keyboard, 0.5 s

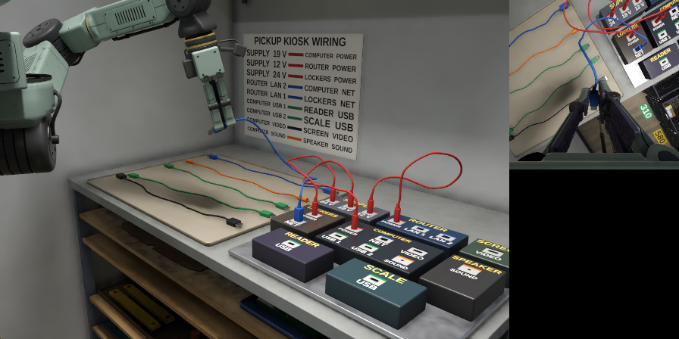R -68 175 978, 24 97 5, 20 0 -98, 14. Base. Camera 1207, 0 28 96, 100 1 0

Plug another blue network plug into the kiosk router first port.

> d101 r18 s54 i2 q9 l8 x5
